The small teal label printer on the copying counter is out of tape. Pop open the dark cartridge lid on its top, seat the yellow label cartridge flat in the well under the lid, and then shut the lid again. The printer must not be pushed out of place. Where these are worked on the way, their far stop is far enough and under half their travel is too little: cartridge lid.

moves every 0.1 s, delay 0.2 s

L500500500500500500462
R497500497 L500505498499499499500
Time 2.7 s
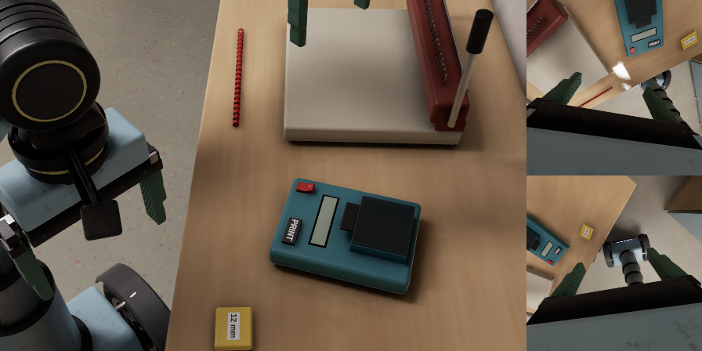C549 R459614327499600500426500433110e392568297 L519614417500600501426501433110e483569482

R492500492 L501512495498497498500
R485500486 L502523491497494495500
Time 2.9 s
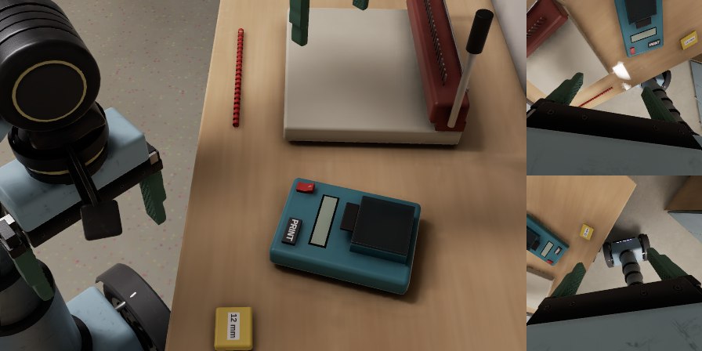C549 R459614327499600500426499433110e392568297 L519614417501600501426501433098e483569482

R478500479 L503533487496491493500
R474500476 L503540482495489491500
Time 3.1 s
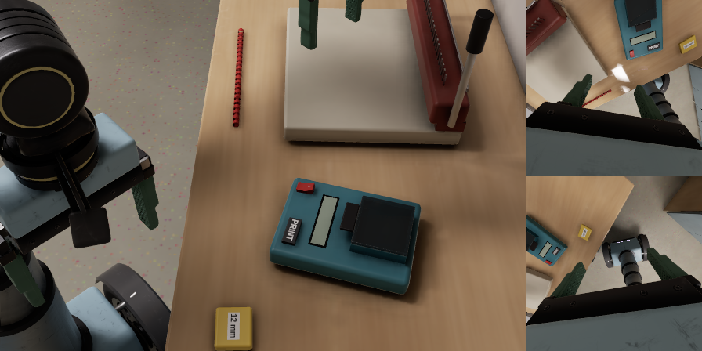C549 R457614325499600500426500433110e390568295 L519617416503600499428501430072e483570482

R473500476 L504545478494488490500
R478500480 L505547474493487490500
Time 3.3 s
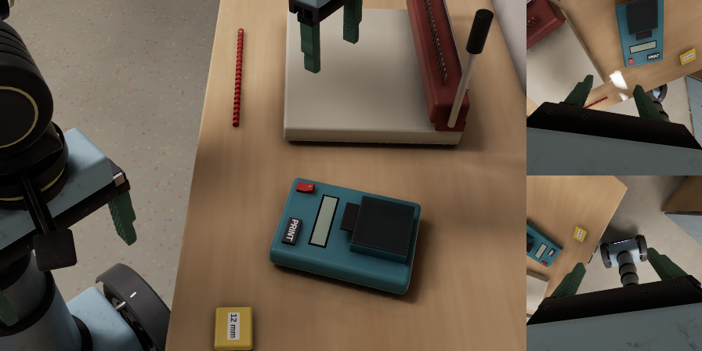C549 R451614320500600500426500433110e385568291 L520626413509600496434503425072e484573483

R485500486 L505545471493486490500
R492500492 L505542469493486489500e515577485
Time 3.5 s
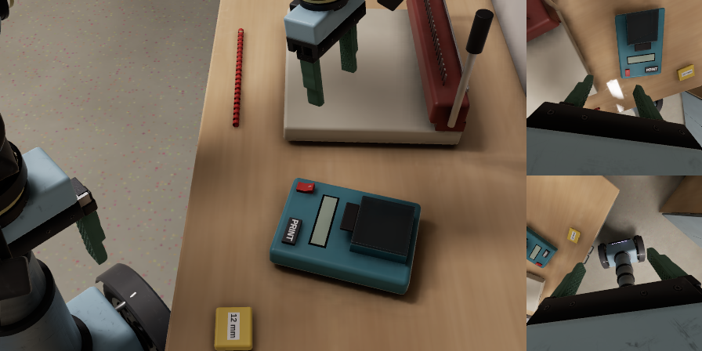C549 R446614315500600500426500433110e379569286 L521636408517598493441504419072e485577482

R497500497 L505540467493487489500e509584479
L505534466493488490500e505568472
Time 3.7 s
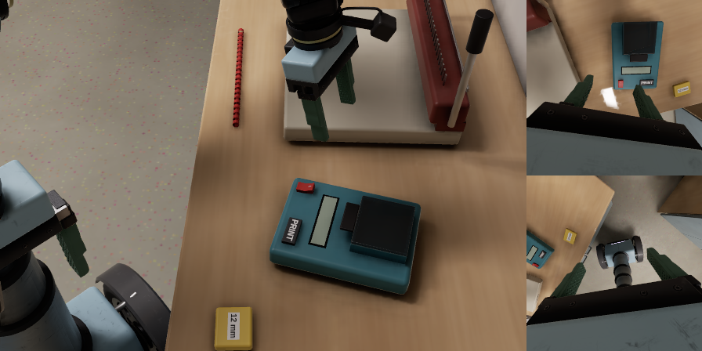C549 R443614312500600500426500433110e376569283 L522646401525596490450504413072e489588480

L504530467494489491500e503551470
L503523472496491492500
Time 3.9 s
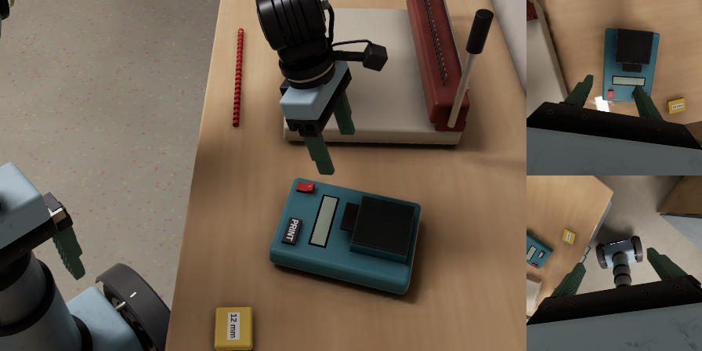C549 R442614312499600500426500433110e375569283 L522654394533593487459502409072e491606475

L502516481497494495500
L501509489498496497500
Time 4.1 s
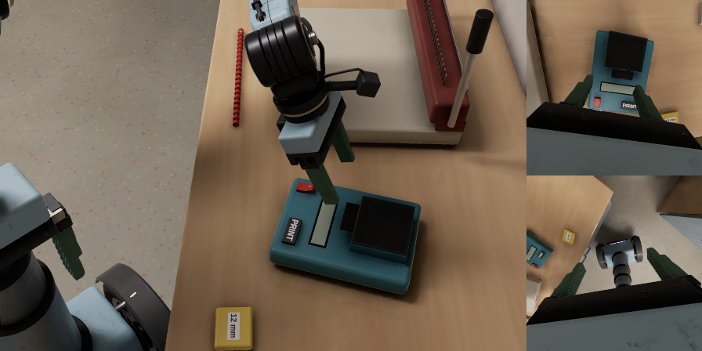C549 R442614312499600500426500433110e375569283 L523660387541590486466501406072e492618469

L500504496
hold
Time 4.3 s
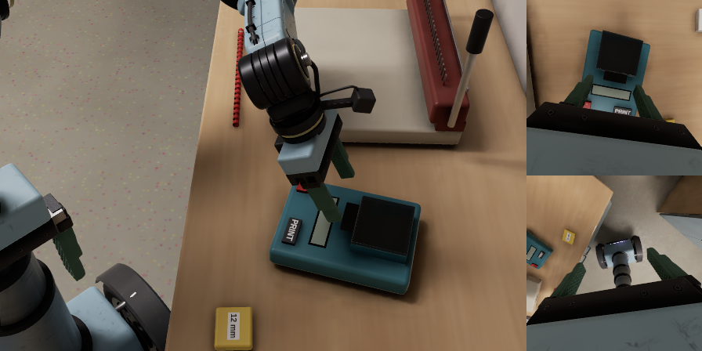C549 R443614312499600500426500433110e375569283 L524663383544589486470500405072e492624465

hold
hold
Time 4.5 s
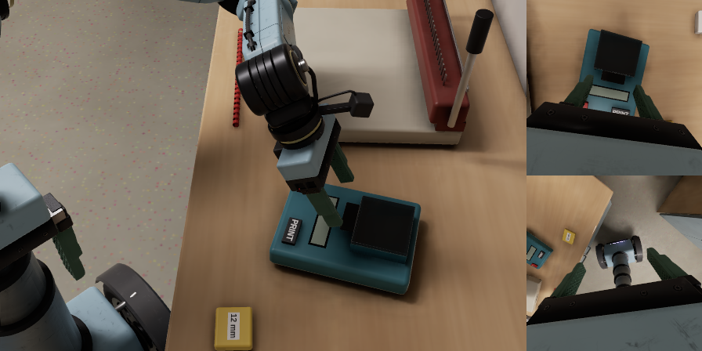C549 R442614312499600500426500433110e375569283 L523663383545588486471500404072e492625463

hold
L502505499500500500497
L505511499
L506516499
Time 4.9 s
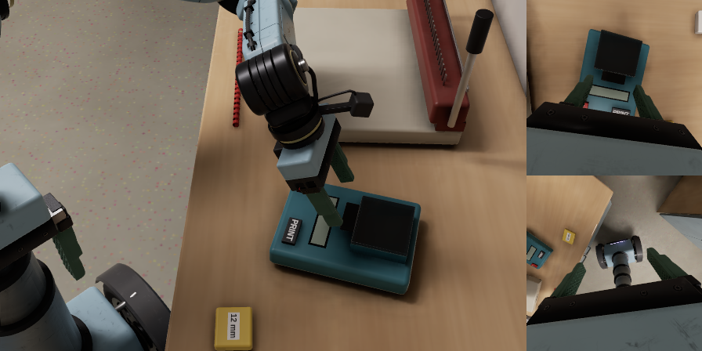C549 R443614312499600500426500433110e375569283 L523663383545588486471500404072e492625463

L507518498500500500497
L506516498
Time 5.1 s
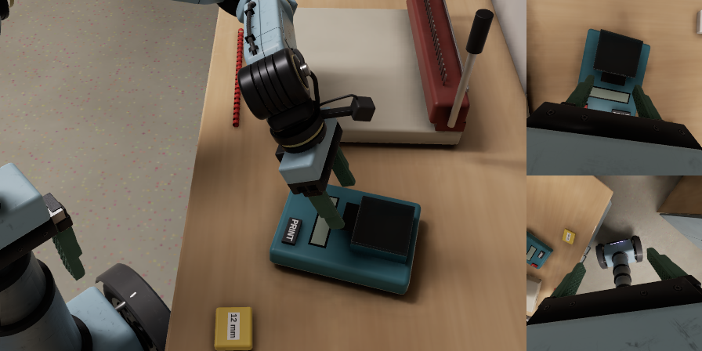C549 R442614312499600500426500433110e375569283 L524666382545588486471500404069e491626463

L504512499
L502506500
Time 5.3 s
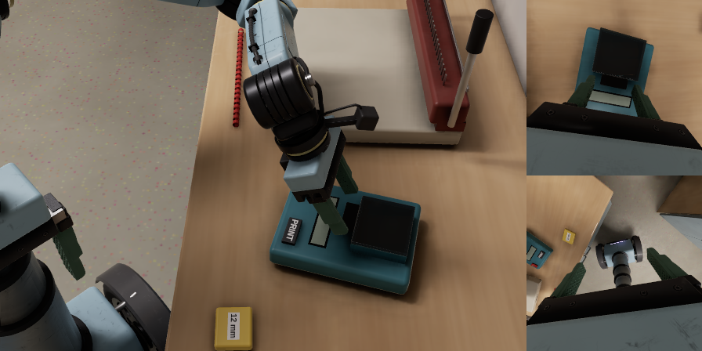C549 R443614312499600500426500433110e375569283 L526670382545588487471500404066e491628463

hold
hold
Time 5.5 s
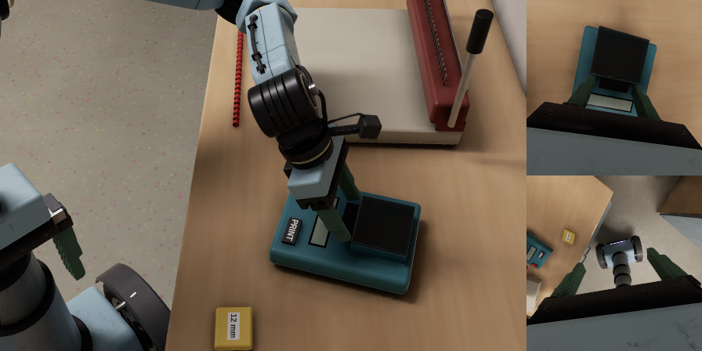C549 R443614312499600500426500433110e375569283 L527672382545588487471500404066e490629462

L500500500500500500497
hold
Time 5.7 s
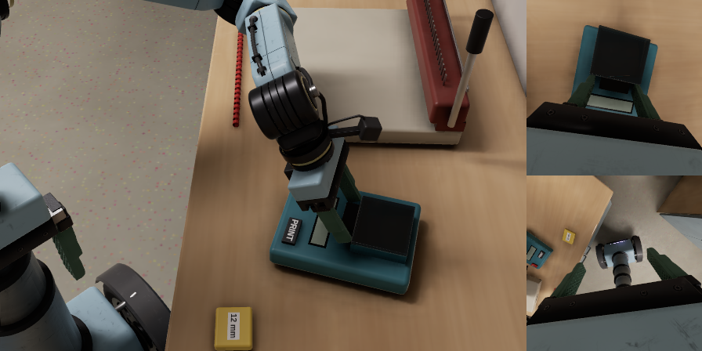C549 R442613312499600500426500433110e375569283 L527673382545588486471500404066e490629462

L500500500500500499497
hold
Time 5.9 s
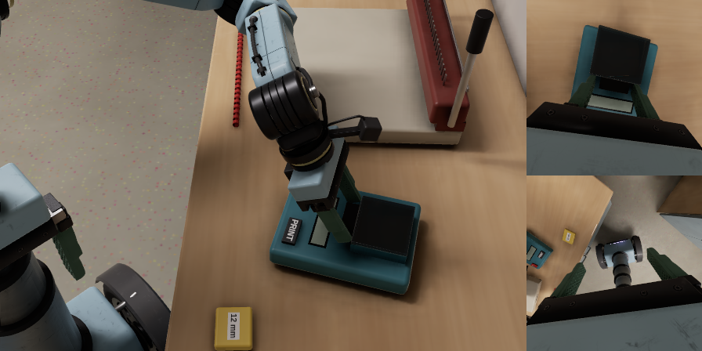C549 R443614312499600500426500433110e375569283 L527673382545588486471500404063e490629462

L500500500500500500497
hold
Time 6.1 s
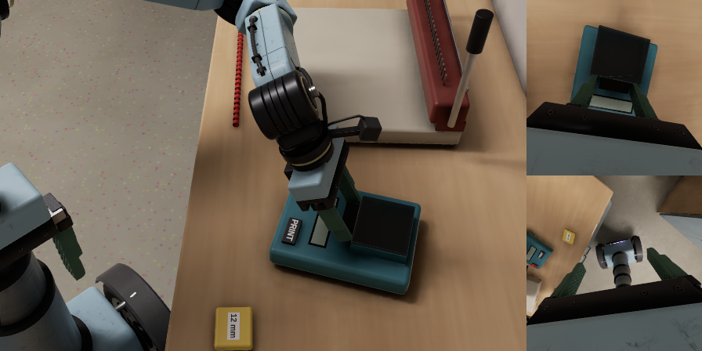C549 R443614312499600500426500433110e375569283 L527673382545588486471500404060e490629463

L500500500500500500497
hold
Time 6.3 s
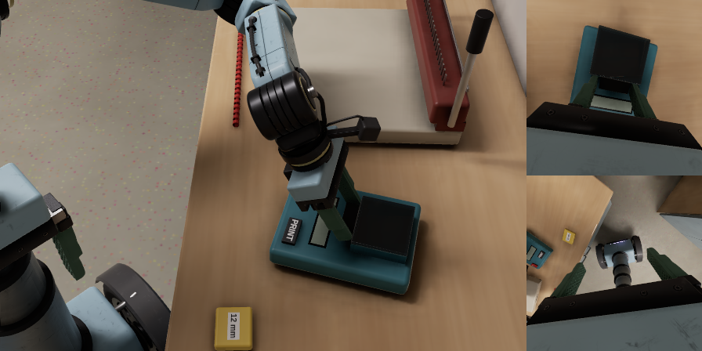C549 R443614312499600500426500433110e375569283 L527673382545588486471500404057e490629463

L500500500500500500497
hold
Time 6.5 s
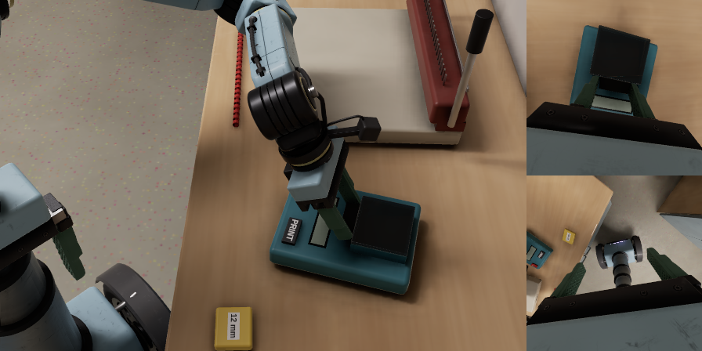C549 R443614312499600500426500433110e375569283 L527673382545588486471500404054e490629463

L500500500500500500497
hold
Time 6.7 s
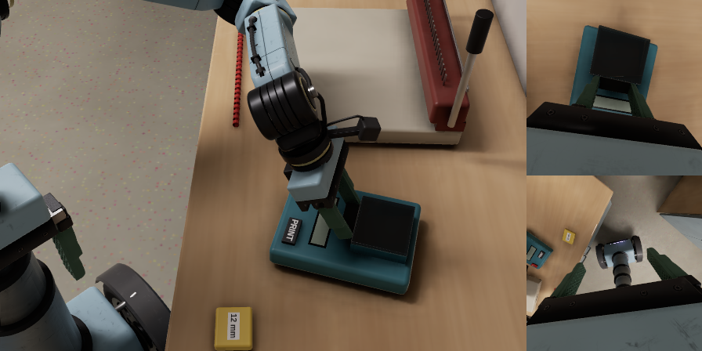C549 R443614312499600500426500433110e375569283 L527673382545588486471500404051e490629463

L500499500
L500497500
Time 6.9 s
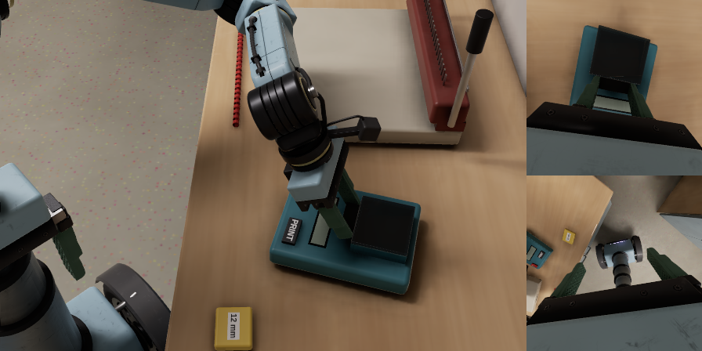C549 R443614312499600500426500433110e375569283 L527673382545588486471500404050e490629463

L500493500
L501487500
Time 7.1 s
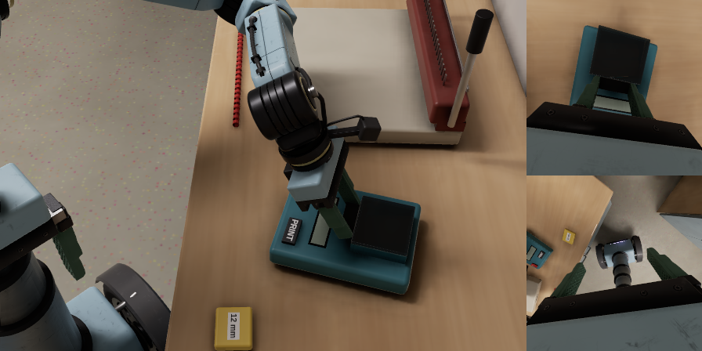C549 R443614312499600500426500433110e375569283 L527673382545588486471500404050e490629463

L502482499
L505477498499499500500
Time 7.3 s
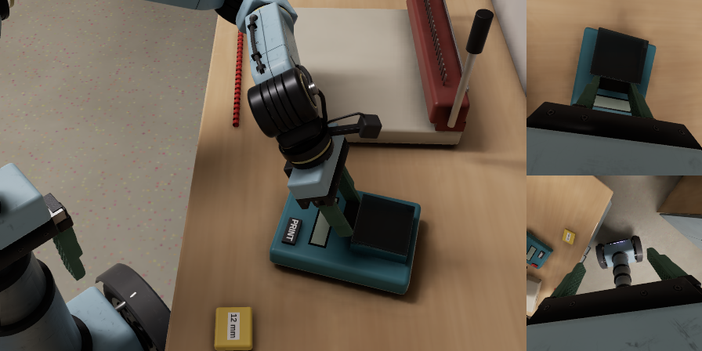C549 R443614312499600500426500433110e375569283 L527671382545588487471501404050e490629462

L509475497
L513475496
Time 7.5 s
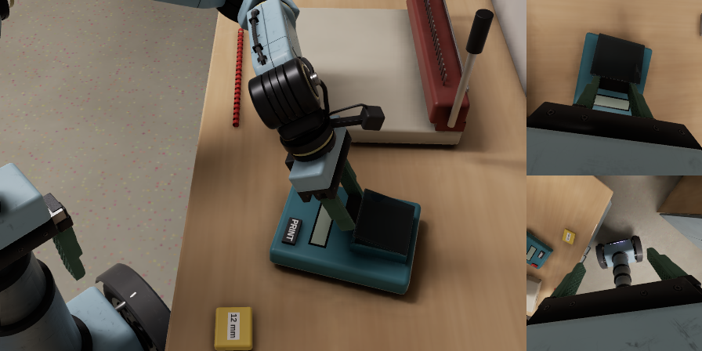C549 R443614312499600500426500433110e375569283 L528666381545588487471501404050e491627462

L516476495
L519479494
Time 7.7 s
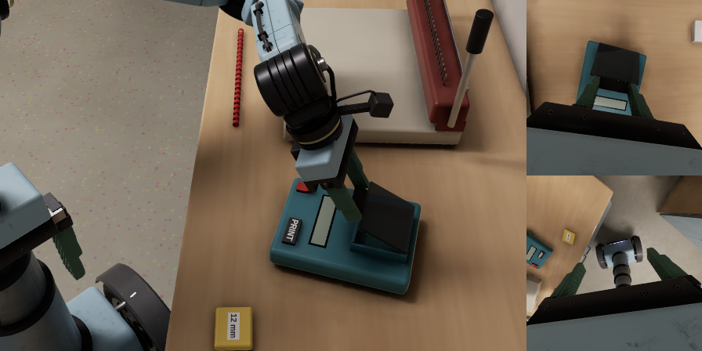C549 R442613312499600500426500433110e375569283 L530661381545588487471500404050e492626461

L522482494
L524485493
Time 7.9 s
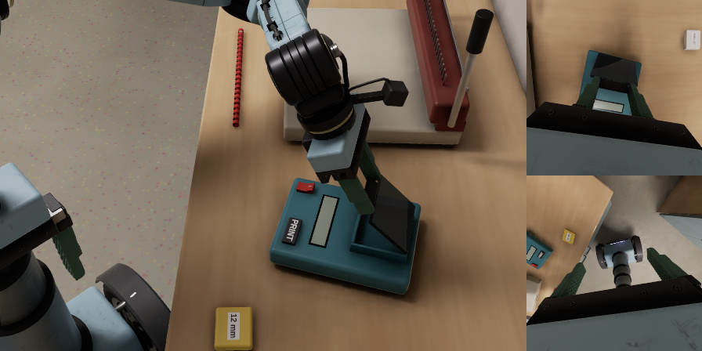C549 R443614312499600500426500433110e375569283 L534656380545588487472500404050e494625459

L526488492
L526492492
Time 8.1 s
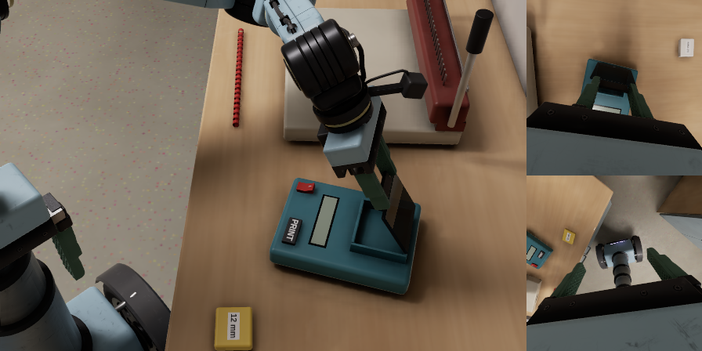C549 R442613312499600500426500433110e375569283 L538652378545588487472500404050e495624456

L525496492
L520498494
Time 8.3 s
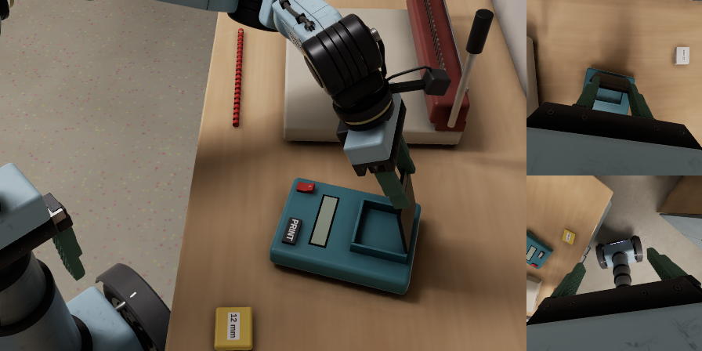C549 R443614312499600500426500433110e375569283 L544650376545588487472500404050e497624452

L514500495
L508500497
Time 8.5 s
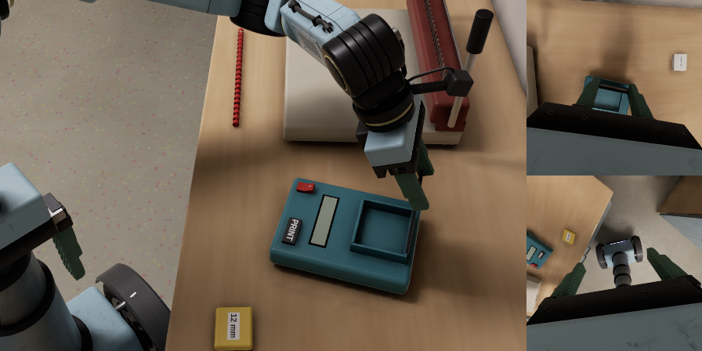C549 R442614312499600500426500433110e375569283 L549649375545588487472500404050e498624448

hold
hold
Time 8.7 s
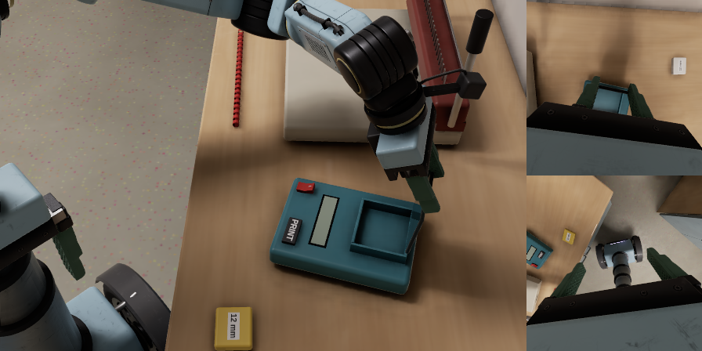C549 R443614312499600500426500433110e375569283 L552649374545588487472501404050e498624446

hold
L500500500499501500516
hold
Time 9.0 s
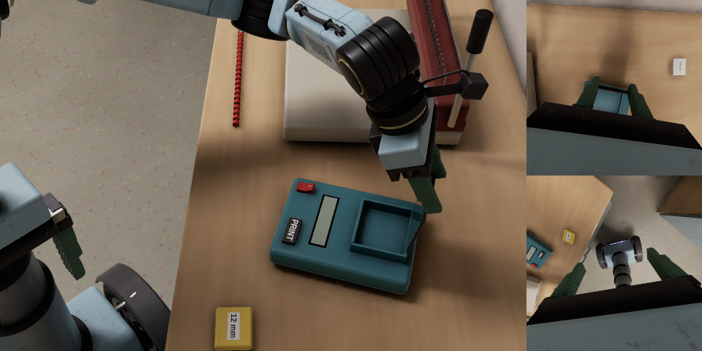C549 R443613312499600500426500433110e375569283 L552649374545588487472501404050e498624445

hold
L500500500500500500500
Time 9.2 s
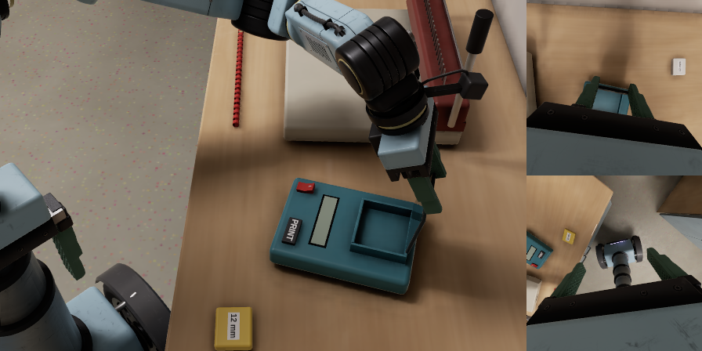C549 R443614312499600500426500433110e375569283 L552649374545588487471500404058e498624446

L499497500500500500514
L497490501
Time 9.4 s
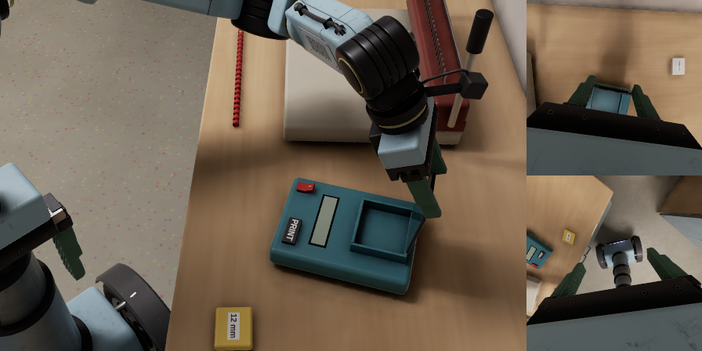C549 R443614312499600500426500433110e375569283 L552649374545588486471500404066e498624446

L489489499500499501500
L478496493501498502500
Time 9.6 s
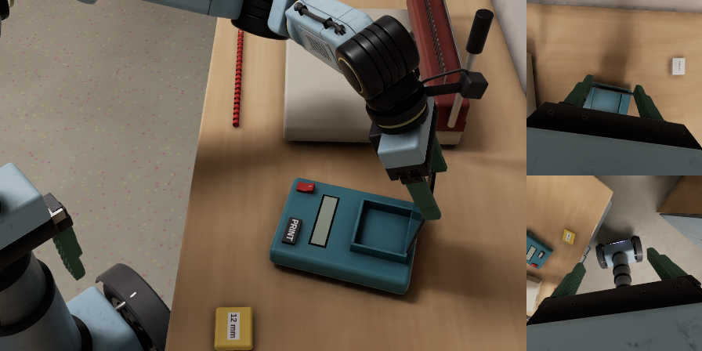C549 R443614312499600500426500433110e375569283 L552649374545588486471500404080e498624446

L468506487501496503500
L463515483501495504500
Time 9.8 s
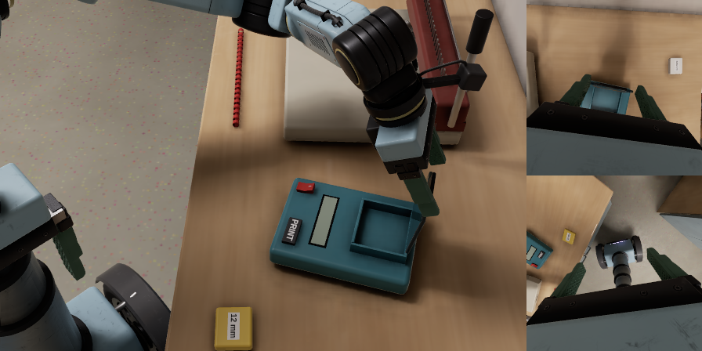C549 R443614312499600500426500433110e375569283 L550646374545588486472500404080e499623446

L460521480501494505500
L459523479501494505500
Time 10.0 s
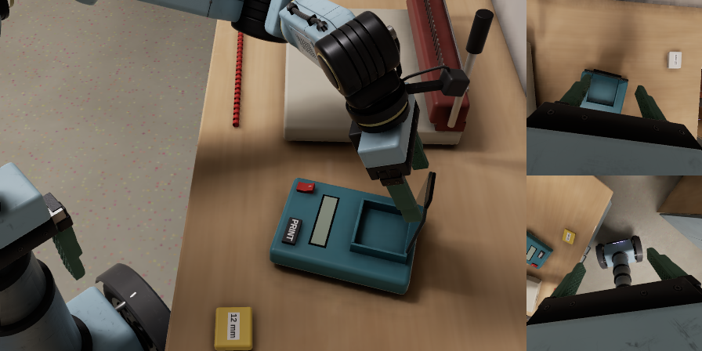C549 R442614312499600500426500433110e375569283 L543647371543589488474500403080e498625444

L458522479500494505500e496511483
L458521480500495505500e501501486
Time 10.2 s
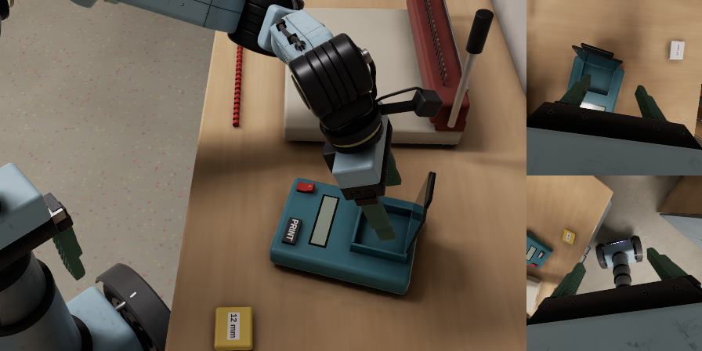C549 R443614312499600500426500433110e375569283 L535651367541591491479499402080e497629440

L459521480501495506500e501500484
L459522480501494506500e500500481
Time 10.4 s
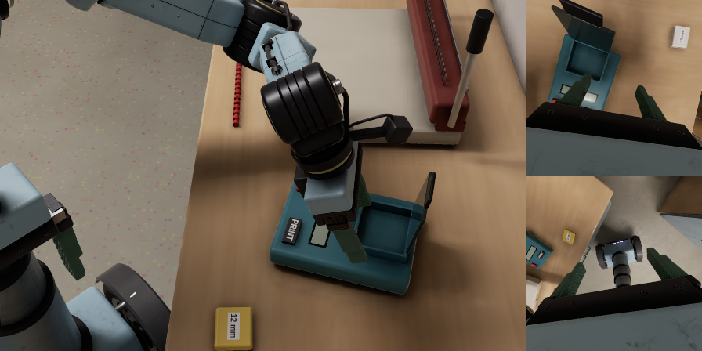C549 R443614312499600500426500433110e375569283 L525656363538592493483499401080e496632436

L459521479500494505500e500499480
L459521480500495505500e500499479
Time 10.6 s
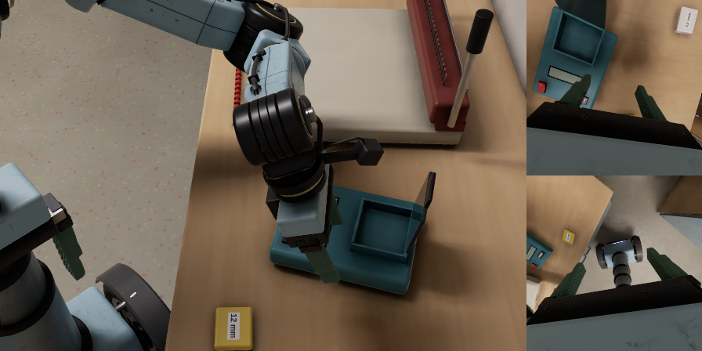C549 R442613312499600500426499433110e375569283 L516661358534594494487499401080e496632432

L461520481501495505500e498502477
L467517483501496504500e497501479
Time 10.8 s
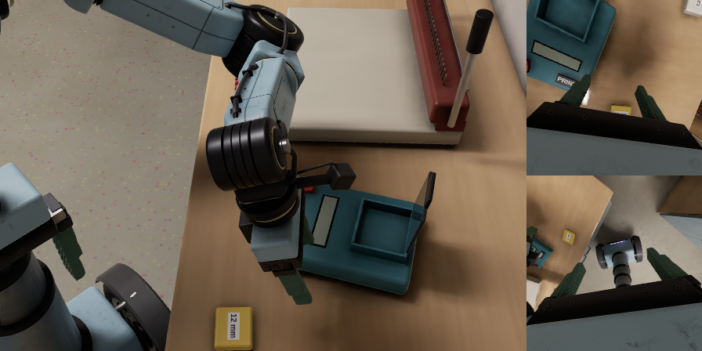C549 R443613312499600500426500433110e375569283 L507666354531595496492499400080e496631428

L474513487500497504500e497501484
L482509491500497503500e497502489
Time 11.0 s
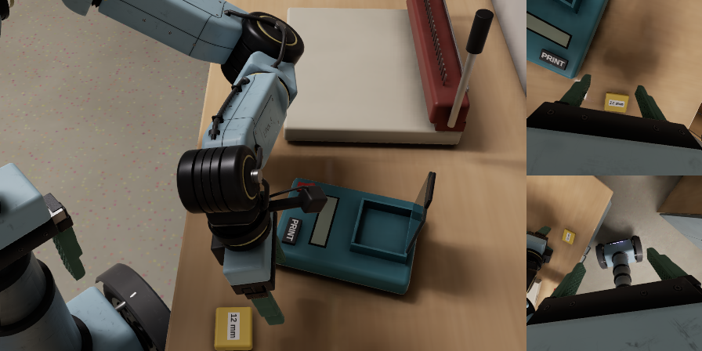C549 R442614312499600500426500433110e375569283 L499670350528596498496499400080e496632423

L489506495
hold
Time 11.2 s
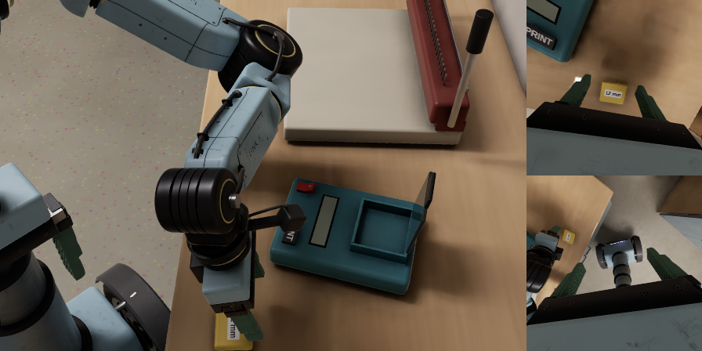C549 R443613312499600500426500433110e375569283 L493673347526597499499500400080e495632419

hold
hold
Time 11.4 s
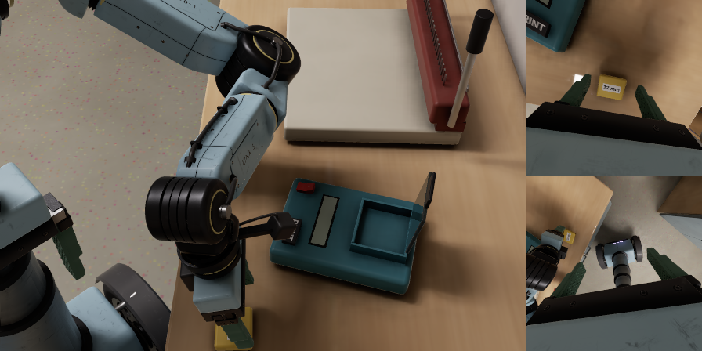C549 R443613312499600500426500433110e375569283 L490675346525597500500500400080e494632417

hold
L502504500
